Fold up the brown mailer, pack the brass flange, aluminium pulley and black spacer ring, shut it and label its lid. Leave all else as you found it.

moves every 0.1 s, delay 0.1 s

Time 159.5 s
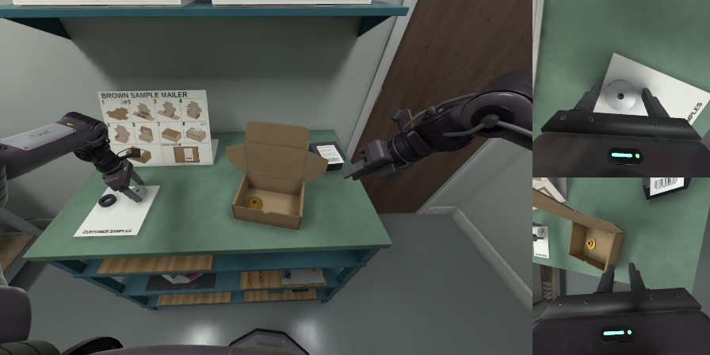C546 R557593340457585529590540518025e625540255 L383640367517598505530500405076e393547293 E506546

L501499498500500500460
L501499498500500500460
hold
L501498498501500500460
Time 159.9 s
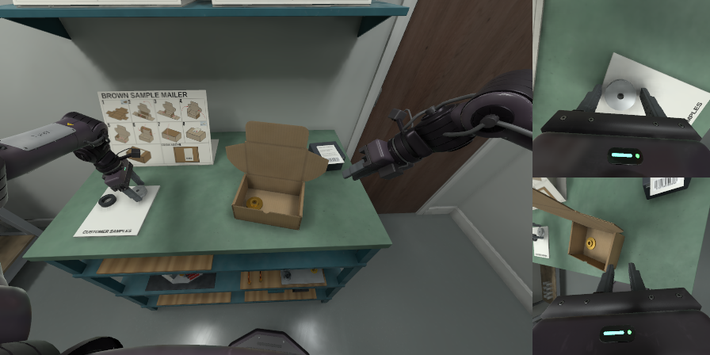C546 R557593340457585529590540518025e625540255 L383640367517598505530500405055e393547293 E506546

L501499498501500500460
L500499498500500500490
L501499498500500500490
L501495499500500500490
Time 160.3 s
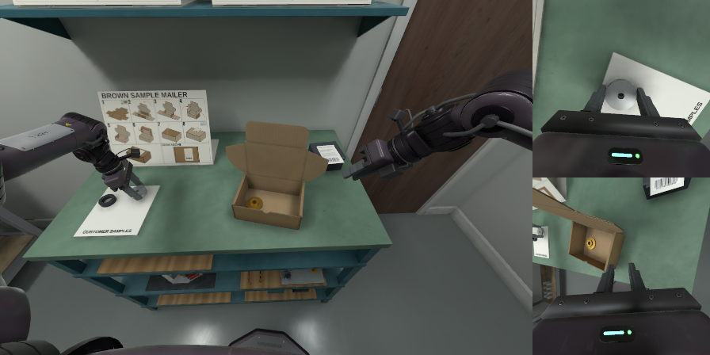C546 R557593340457585529590540518025e625540255 L383640367517598506530500405055e393547292 E506546

L501488499
L511479501
L533470506502501500500
L553468510505502500500
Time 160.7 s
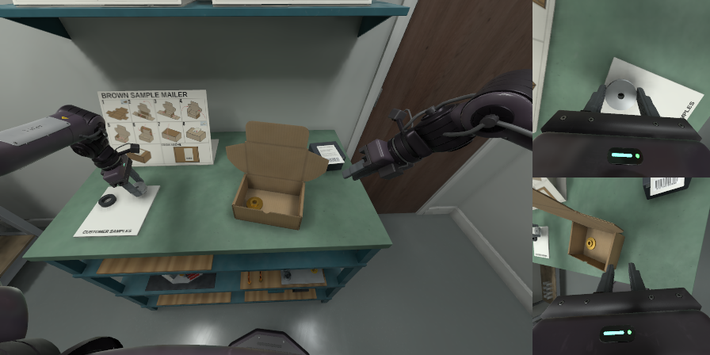C546 R557593340457585529590540518025e626540255 L393630369517598508529503404055e392543291 E506546

L564475509507504500500
L568483506509504499500
L569486502511503498500e494496492
L568487498512503498500
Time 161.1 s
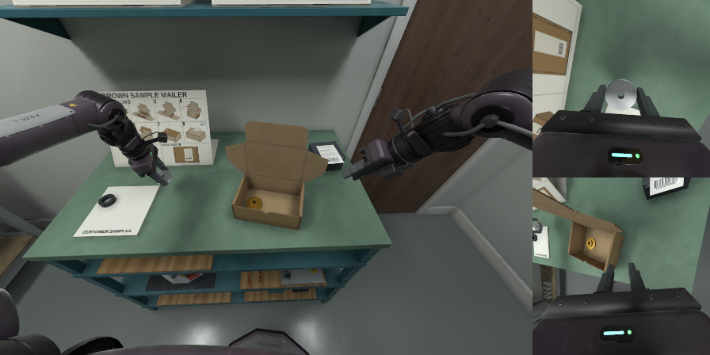C546 R557593340456585529590540518025e625540255 L422623371518596521524516404055e388540286 E506546

L568487493511504498500
L568488489509504499500
L568488486506505500500
L568489482503507501500
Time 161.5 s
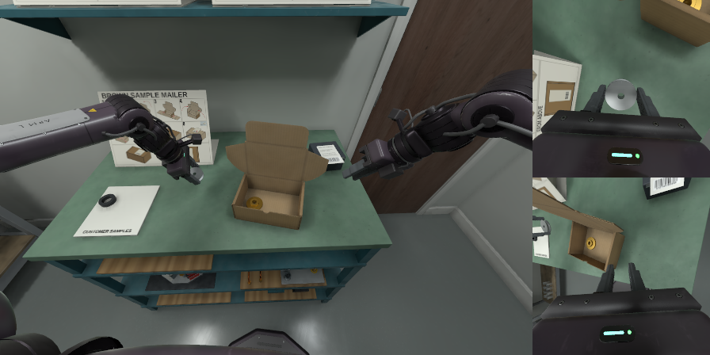C546 R557593340457585529590540518025e625540255 L452618366521593531518528406055e389539288 E506546

L567490479499508502500e528486525
L565492477496509503500
L564495475493511503500
L565500474491512503500
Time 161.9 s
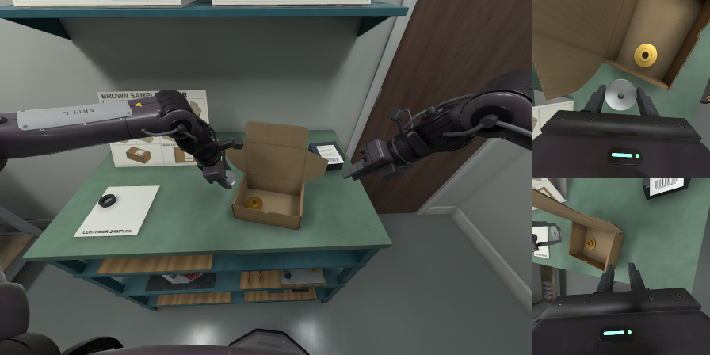C546 R557593340457585529590540518025e625540255 L481616356521596521502521402055e403534299 E506546

L564506475489512504500
L563513479489512503500
L562522484490512502500
L558532489492510501500
